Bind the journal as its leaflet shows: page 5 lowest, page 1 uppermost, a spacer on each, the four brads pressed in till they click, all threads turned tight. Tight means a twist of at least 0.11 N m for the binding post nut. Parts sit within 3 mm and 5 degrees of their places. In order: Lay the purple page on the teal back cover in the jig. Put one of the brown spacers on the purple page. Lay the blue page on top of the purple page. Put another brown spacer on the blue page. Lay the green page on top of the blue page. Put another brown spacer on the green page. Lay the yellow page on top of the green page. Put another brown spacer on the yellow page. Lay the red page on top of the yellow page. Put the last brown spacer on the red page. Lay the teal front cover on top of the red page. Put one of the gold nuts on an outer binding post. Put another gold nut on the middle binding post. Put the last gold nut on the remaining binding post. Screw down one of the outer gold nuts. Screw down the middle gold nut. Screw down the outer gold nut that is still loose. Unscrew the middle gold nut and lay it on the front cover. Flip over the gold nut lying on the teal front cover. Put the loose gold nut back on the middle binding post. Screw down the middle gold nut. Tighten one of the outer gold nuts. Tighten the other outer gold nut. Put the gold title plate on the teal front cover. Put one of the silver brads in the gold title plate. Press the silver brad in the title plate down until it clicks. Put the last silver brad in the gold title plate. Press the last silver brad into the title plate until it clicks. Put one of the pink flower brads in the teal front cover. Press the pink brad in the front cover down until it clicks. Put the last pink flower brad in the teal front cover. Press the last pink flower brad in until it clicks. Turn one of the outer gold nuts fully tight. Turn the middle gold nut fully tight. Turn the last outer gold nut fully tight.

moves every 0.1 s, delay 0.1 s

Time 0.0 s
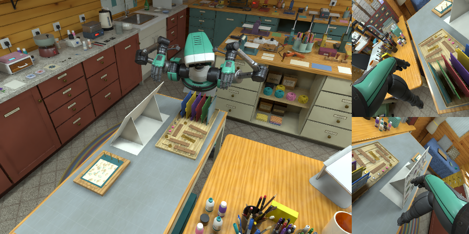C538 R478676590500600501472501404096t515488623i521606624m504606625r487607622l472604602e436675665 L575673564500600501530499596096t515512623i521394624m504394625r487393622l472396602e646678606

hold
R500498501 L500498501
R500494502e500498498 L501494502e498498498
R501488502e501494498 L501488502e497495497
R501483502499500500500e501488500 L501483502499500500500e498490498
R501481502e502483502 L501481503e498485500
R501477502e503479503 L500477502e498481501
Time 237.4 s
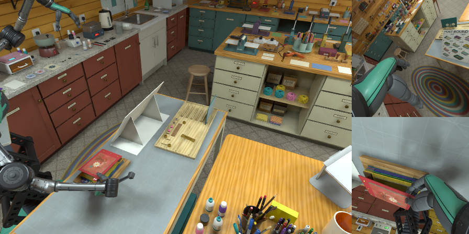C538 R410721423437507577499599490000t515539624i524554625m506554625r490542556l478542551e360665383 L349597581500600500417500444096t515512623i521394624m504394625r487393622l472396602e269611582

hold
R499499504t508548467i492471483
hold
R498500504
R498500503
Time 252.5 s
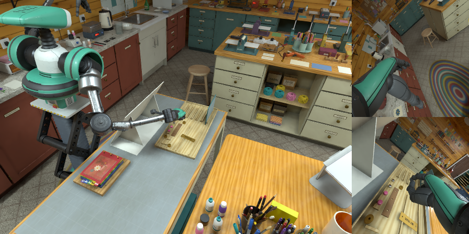C538 R504715520512595528538470588000t533578594i529610621m506540564r490538559l478537555e415669454 L344598665500600500457500410096t515512623i521394624m504394625r487393622l472396602e277610625

Re511469485
Re512469487
Re509477491
hold
hold
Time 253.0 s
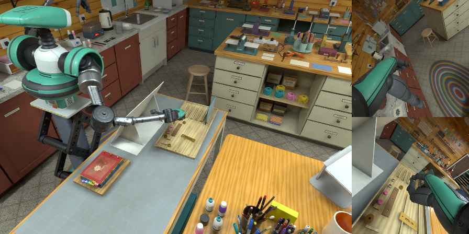C538 R504715520511595527538470588000t533578594i529610621m506540564r490538559l478537555e421655447 L344598665500600500457500410096t515512623i521394624m504394625r487393622l472396602e277610625

hold
R500514499e496512505
R500526500e493526511
R499534501e492531515
R500534501
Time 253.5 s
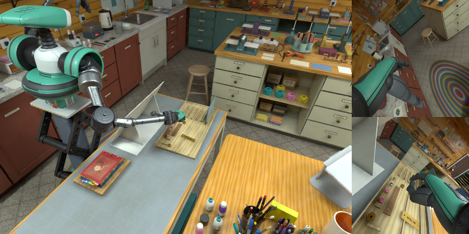C538 R504718520511595528538470588000t533578594i529610621m506540564r490538559l478537555e420660449 L344598665500600500457500410096t515512623i521394624m504394625r487393622l472396602e277610625

R500533501500500499500
R499533500
R499532500
R500531500
R500525500
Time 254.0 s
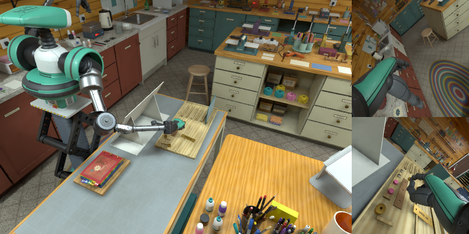C538 R503736520512595528538470587000t533578594i529610621m506540564r490538559l478537555e418671457 L344598665500600500457500410096t515512623i521394624m504394625r487393622l472396602e277610625

R500518500
R500512500
R500511500
hold
hold
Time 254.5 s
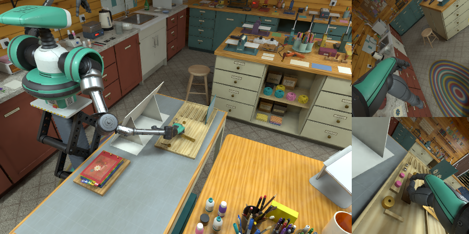C538 R503744520512595528538469587000t533578594i529611620m506540564r490538559l478537555e419675461 L344598665500600500457500410096t515512623i521394624m504394625r487393622l472396602e277610625

Ri499498501
hold
hold
R501503499i500497502
R507503495i500496502
R514502491i500495503
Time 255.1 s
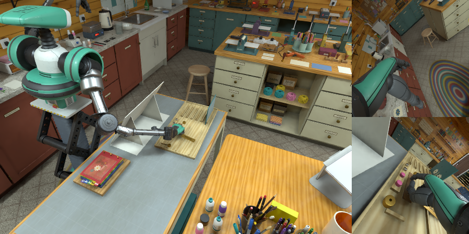C538 R503744520512595529538469587000t533578594i529614620m506540564r490538559l478537555e418675461 L344598665500600500457500410096t515512623i521394624m504394625r487393622l472396602e277610625

R519501489i499493503
R519498490i498492503
R513490493e510489494
R506480497i498494502
R501467499499500500500i499499500
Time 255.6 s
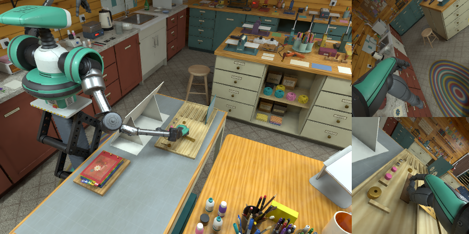C538 R510743517512595528538469587000t533578594i529608622m506540564r490538559l478537555e424674463 L345598665500600500457500410096t515512623i521394624m504394625r487393622l472396602e277610625

R500461500i500503499
R499472500
Ri501503499
hold
hold
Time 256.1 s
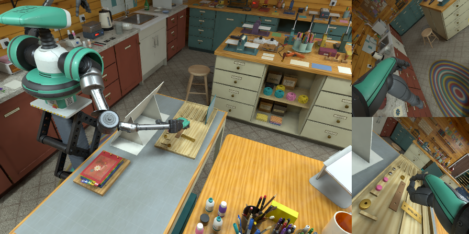C538 R510729516512595527537470588000t533578594i528609622m506540564r490538559l478537555e423668457 L344598665500600500457500410096t515512623i521394624m504394625r487393622l472396602e277610625

hold
R497498496498492500500
R494494492496485499500
R492493490496480498500
R492495490496480499500
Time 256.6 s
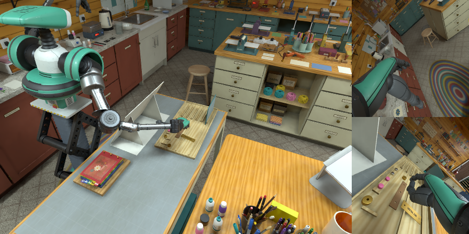C538 R510729515511596527532471590000t533578594i529610621m506540564r490538559l478537555e424667457 L344598665500600500457500410096t515512623i521394624m504394625r487393622l472396602e277610625

R492495490495480499500e515486499
R493495491495480499500e516485499
R492496491495480499500e514486500
R492496490496480499500
R493495490496480499500
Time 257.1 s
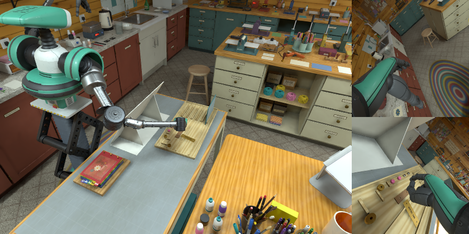C538 R505725510505598521495479598000t533578594i529610621m506540564r490538559l478537555e431662457 L344598665500600500457500410096t515512623i521394624m504394625r487393622l472396602e277610625

R493496490496480499500
R494497491495480499500
R493497491495480499500
R494497491495480499500
R493498490496480500500
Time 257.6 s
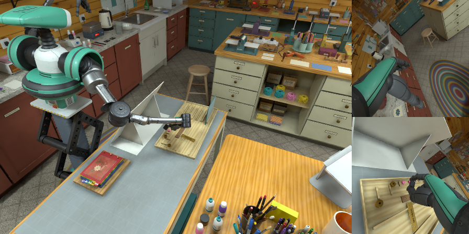C538 R501723505501599515461487591000t533578594i529610621m506540564r490538559l478537555e437657459 L345598665500600500457500410096t515512623i521394624m504394625r487393622l472396602e277610625

R493498490496480500500e513487504
R493498490496480499500e511486502
R494498490495480499500
R494499490496480499500
R494499491496480499500
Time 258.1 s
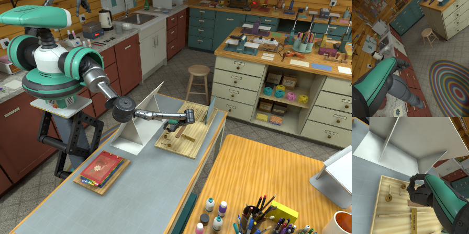C538 R498721499499600508431494573000t533578594i529610621m506540564r490538559l478537555e443651461 L345598665500600500457500410096t515512623i521394624m504394625r487393622l472396602e277610625

R493500490496480499500
R493500490496480499500
R493501490496481499500
R495501494497487499500
R498501498
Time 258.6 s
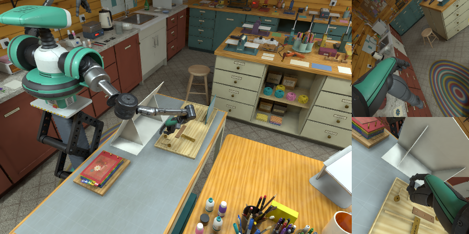C538 R495721494500600501411500545000t533578594i529610621m506540564r490538559l478537555e445648462 L344598665500600500457500410096t515512623i521394624m504394625r487393622l472396602e277610625

hold
hold
hold
B502500500
B508500500
B516500500
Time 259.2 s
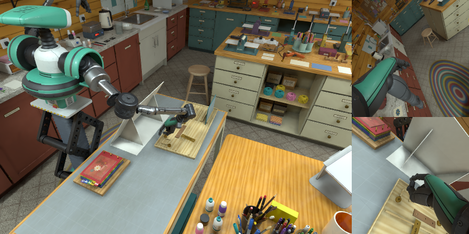C538 R494721494501600500409501541000t533578594i529610621m506540564r490538559l478537555e445648462 L345597665500600500457500410096t515512623i521394624m504394625r487393622l472396602e277610626

B525500499
B533500499
B539499499
B542499499
B543499499
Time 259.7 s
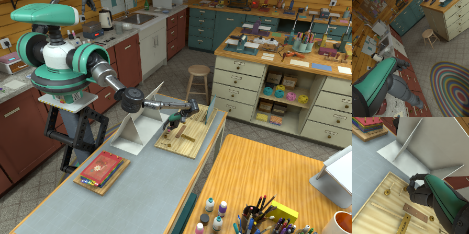C538 R501721507501600500409501541000t533578594i529610621m506540564r490538559l478537555e451648473 L351598679500600500457500410096t515512623i521394624m504394625r487393622l472396602e282610637

B542500499
B538500500
B533500499
B527500499
B519500499
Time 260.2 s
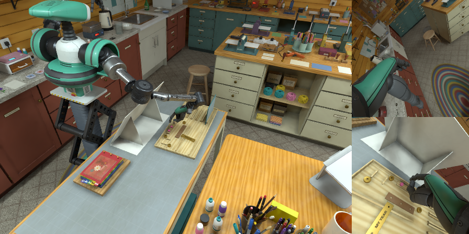C538 R509721524500600500409501541000t533578594i529610621m506540564r490538559l478537555e459648491 L360598697500600499456499410096t515512623i521394624m504394625r487393622l472396602e292610655

B509500500
hold
hold
hold
hold
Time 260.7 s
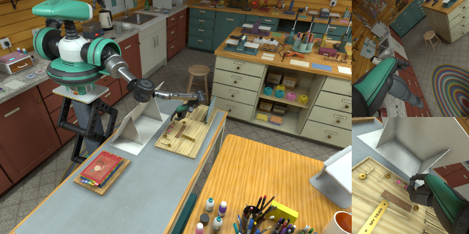C538 R510721526501600500409500541000t533578594i529610621m506540564r490538559l478537555e461648495 L362597699500600500456500410096t515512623i521394624m504394625r487393622l472396602e294610660

hold
hold
hold
hold
hold
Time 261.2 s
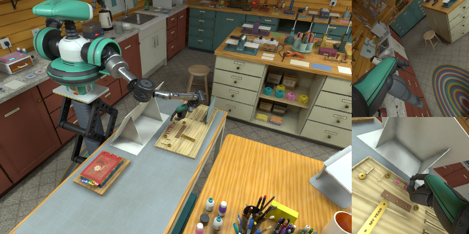C538 R510721527500600500409501541000t533578594i529610621m506540564r490538559l478537555e461648495 L362598700500600500456499410096t515512623i521394624m504394625r487393622l472396602e294610660

Rt500497504i499500500m500500502
Rt498479520i498499501m499499516r500500501
Rt492450531i496497502m499516546r500501503l500500501
Rt486425525i496496503m500544557l501501503
Rt485431509m501564541r500502505
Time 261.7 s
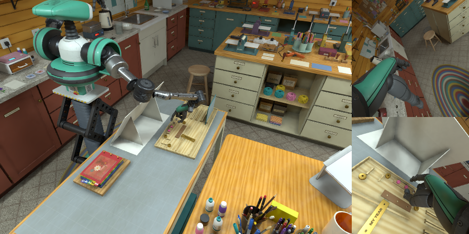C538 R510721527500600500409501541016t529545621i526608623m505544598r490538561l478537555e461648495 L362598700500600500456500410096t515512623i521394624m504394625r487393622l472396602e294610660

Rt489456497m501547514l501500502
Rm501527500r500501503l500500501
Rl500500501
Rr500501501
Rm500502500l501501501
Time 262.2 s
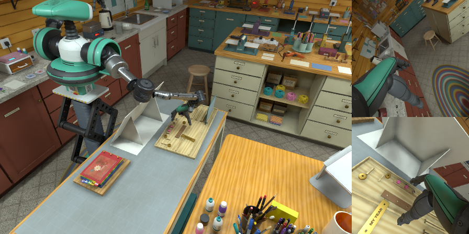C538 R510721527501600500409501541096t515488623i524606624m506606625r490540565l478538558e461648495 L362598699500600500456500410096t515512623i521394624m504394625r487393622l472396602e294610660

R500505500t500509501i500493501m500495500
R500518499t500515501i500487501m500489500
R500527498t500516501i500486500m500487500
R501521498t500513500i500488500m500487500
Rt500514500i500488500m500487500
Rt500514500i500487500m500488500
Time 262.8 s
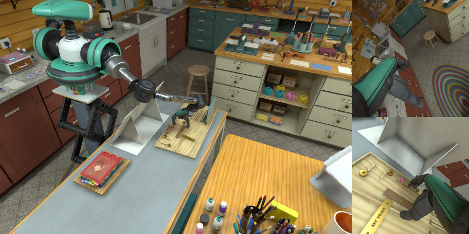C538 R510728526500600500409500541071t515505624i524590625m506592625r490541566l479539559e462650497 L362598699500600500456500410096t515512623i521394624m504394625r487393622l472396602e294610660

R499501500t500513500i500488500m500488500
Rt500509500i500490500m500488500
Rt500502500i500495500m500495500
Rt500501500i500497500m500496500
Rt500503500i499498500
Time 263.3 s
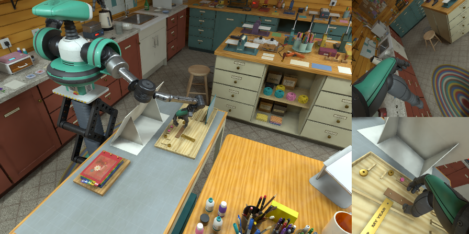C538 R510728526501600500409500541037t515522624i524572625m506574625r490541566l479539559e462650497 L362598699500600500456500410096t515512623i521394624m504394625r487393622l472396602e294610660

R501508501t501521495i499489498m500489497r500500498l500501499
R501519502500501500500t500505499i500497499m500498499r500499500l500500501
R501525502t500495501i500502501m500501501r500500501l500500501
R501522501r500500501
R501517501i500503501
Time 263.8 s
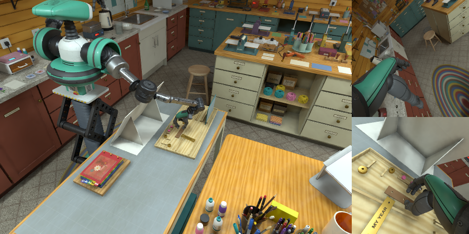C538 R510734527500600500409500542025t515529623i523568625m506569624r490540566l479539560e463652500 L362598699500600500456500410096t515512623i521394624m504394625r487393622l472396602e294610660

R501515500
R500511500
hold
R500505499500500500500
R501505499t499500500
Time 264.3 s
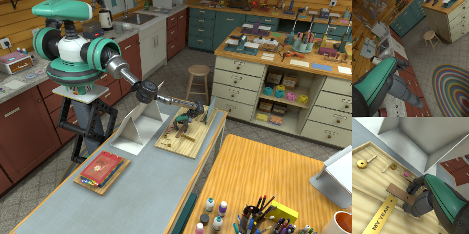C538 R510739527500600500409500542033t515522625i523570625m506571625r490540566l479539560e464655503 L361598700500600500456500410096t515512623i521394624m504394625r487393622l472396602e294610660

Rt499501500i500502500
Rm501500500
hold
Rt499504500i500497500m500497500
R500504500t500505500i500496500m500495500
Rt500506500
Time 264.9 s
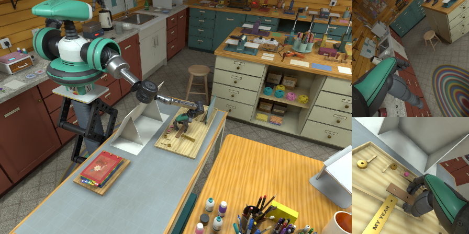C538 R510739527500600500409500542033t515523625i523571625m507570625r490540566l479539560e464655503 L361598700500600500456500410096t515512623i521394624m504394625r487393622l472396602e294610660

Rt500506500i500495500m500495500
Rt499507499i500496500m500495500
Rt499507499i500495500m500495500
Rt499508499i500495500m500495500
Rt500502500i500495500m500495500
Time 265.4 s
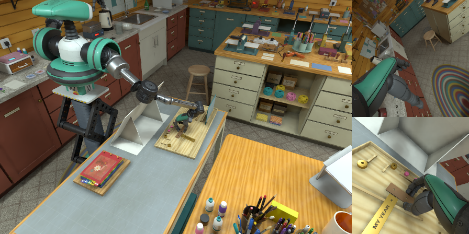C538 R511739527501600500409501542022t515526625i524564625m507562625r490540566l479539560e464655503 L362598699500600500456500410096t515512623i521394624m504394625r487393622l472396602e294610660

Rt500503500i500499500m500499500
Rt500508498i500498499m500498499r500500499l500500499
Rt500510497r500500497l500500497
Rt500511497i499496499m499496498
Rr500500497l501500497
R500504499r500500497l501501498
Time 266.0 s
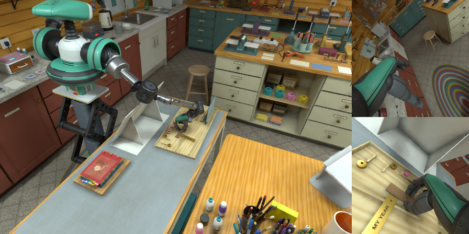C538 R511739527500600500409500542017t515529624i524562625m507561625r490540564l478539558e464655503 L362598699500600500456500410096t515512623i521394624m504394625r487393622l472396602e294610660

hold
hold
R500502499t501506499r500501499l500501499e501495498
R499498500
R498492500
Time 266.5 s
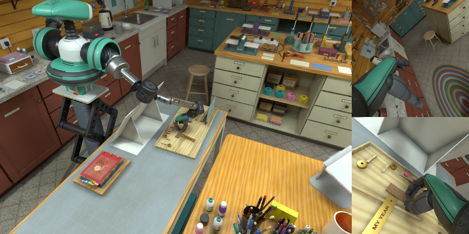C538 R510738527500600500409500542013t515532624i523560625m506560625r490541560l479541555e464654502 L362598700500600500456500410096t515512623i521394624m504394625r487393622l472396602e294610660

R499486501t501507498i500498499m500496498r500501499l500500499
R499479501t501507498i500498499m500495498r500501498l500500498
R499474501t501509498i500498499m500494498
R499478500i500498500r499501498l500501498
R500489500r499501498
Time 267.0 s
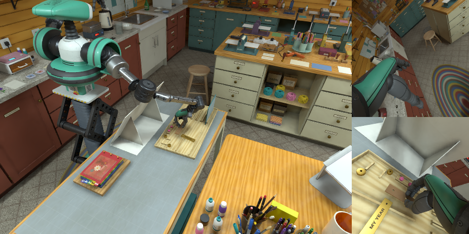C538 R510730528500600500409500542010t515534624i523557624m506561625r490542559l478541553e463650498 L362598699500600500456500410096t515512623i521394624m504394625r487393622l472396602e294610660

Rt501508497
R501502500r500501498l500500499
hold
B500500499
B500502491
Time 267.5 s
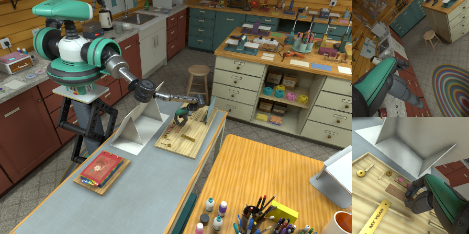C538 R510727527500600500409500542009t516535623i523555624m506562626r490543556l478542551e462649497 L362598699500600500456500410096t515512623i521394624m504394625r487393622l472396602e294610660

B499506478
B498510462
B498513448
B498516436
B497518428
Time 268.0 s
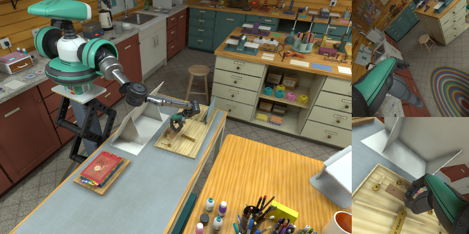C538 R501727511500600500415500552009t516535623i523555624m506562626r490543556l478542551e453649488 L374598699500600500446500416096t515512623i521394624m504394625r487393622l472396602e300610666

B497519423
B497520421
B498520422
B497518427
B498516436
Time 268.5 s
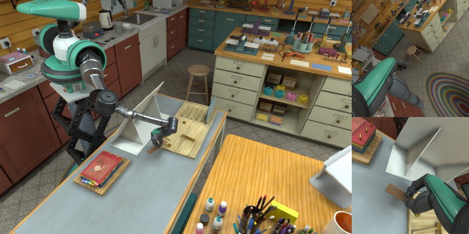C538 R473727479500600500432500573009t516535623i523555624m506562626r490543556l478542551e421649470 L400598694500600500426500433096t515512623i521394624m504394625r487393622l472396602e320610681

B498513447
B499510461
B499505476
hold
hold
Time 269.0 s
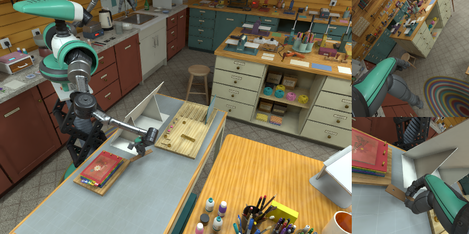C538 R455727465500600500443500582009t516535623i523555624m506562626r490543556l478542551e399649462 L414598688500600500417500445096t515512623i521394624m504394625r487393622l472396602e335610688

hold
hold
hold
R500492497498507499500
R501484493497514498500
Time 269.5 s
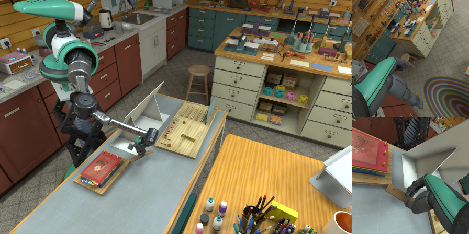C538 R455727465500600500443500582009t516535623i523555624m506562626r490543556l478542551e399649462 L414598688500600500417500444096t515512623i521394624m504394625r487393622l472396602e336610688

R499480491497519497500
R497482492498519497500e472508497
R493485493499519498500e470512500
R491486495500519498500e470515502
R487488496500519498500e468515504
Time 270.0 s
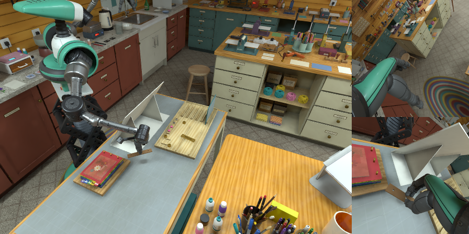C538 R454717461504600495472505596009t516535623i523555624m506562626r490543556l478542551e387652460 L414598688500600500417500444096t515512623i521394624m504394625r487393622l472396602e335610688

R483490498501519499500
R477492500502519500500
R472495502503519500500e460514510
R467497505503519500500e456520517
R463500508503519501500
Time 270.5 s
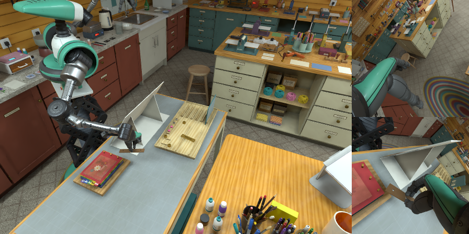C538 R443712460504600497505503600009t516535623i523555624m506562626r490543556l478542551e369658463 L414598688500600500417500444096t515512623i521394624m504394625r487393622l472396602e335610688

R459504511503519501500
R456509513502519501500e452518533
R453514515501519502500e452519541
R455517515501517502500
R470513510501511501500
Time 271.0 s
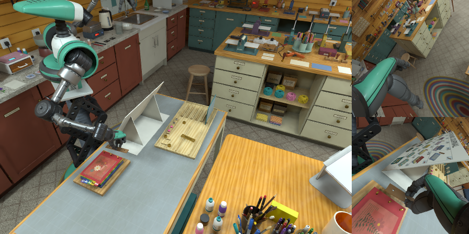C538 R422715466501600499538501593009t516535623i523555624m506562626r490543556l478542551e345668478 L414598688500600500417500444096t515512623i521394624m504394625r487393622l472396602e336610688

hold
R500502500
hold
hold
hold
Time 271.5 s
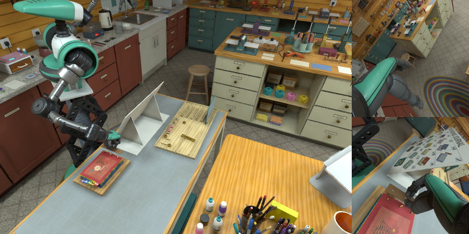C538 R417718467501600499544500590009t516535623i523555624m506562626r490543556l478542551e338669484 L414598688500600500417500444096t515512623i521394624m504394625r487393622l472396602e335610688

R497501492503500499500
R495503484506500499500
R496505484506500499500
R498507490504500499500
hold
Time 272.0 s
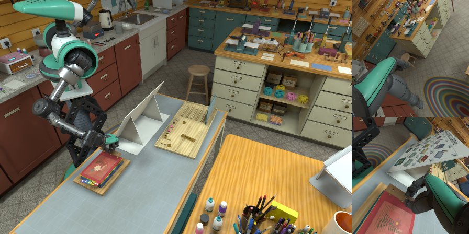C538 R415719463502600506544494590009t516535623i523555624m506562626r490543556l478542551e339669482 L414598688500600500417500444096t515512623i521394624m504394625r487393622l472396602e335610688

R499502499
hold
hold
hold
R501503500501499500500
R501504500
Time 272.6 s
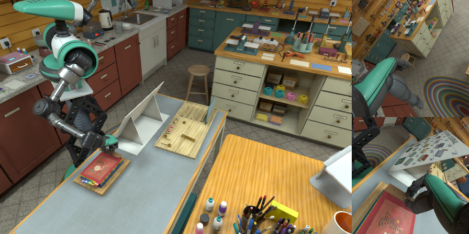C538 R415719462502600507544493590009t516535623i523555624m506562626r490543556l478542551e340669482 L414598688500600500417500444096t515512623i521394624m504394625r487393622l472396602e335610688

R501505500
R500506500
R500506501
R500506500
R500504500
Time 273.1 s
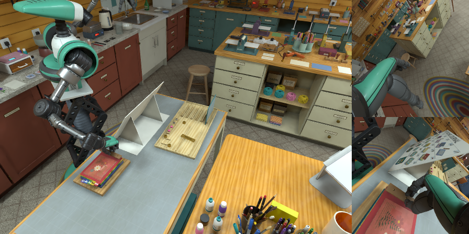C538 R415721462502600508543492590009t516535623i523555624m506562626r490543556l478542551e341670482 L414598688500600500417500444096t515512623i521394624m504394625r487393622l472396602e335610688

hold
hold
R500506500
R500511500
Rt500502499i500505500m500497498r500499502l501500501
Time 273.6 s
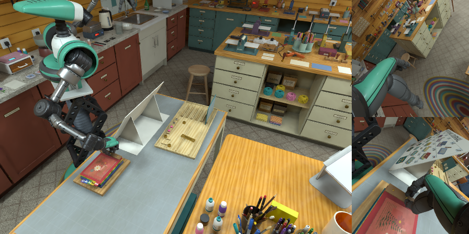C538 R415723462502600508543492590009t516534623i523555624m506561626r490543556l478542551e341670482 L414598688500600500417500444096t515512623i521394624m504394625r487393622l472396602e335610688

R500507500t500493500i501512501m500506499r500498505l500499503
Rt499487501i501517501m500511499r500496507l501498507
Rt500485502i501517502m500512500r500498507l500498504
Rt500488502
Ri500503501r500501503l500500502
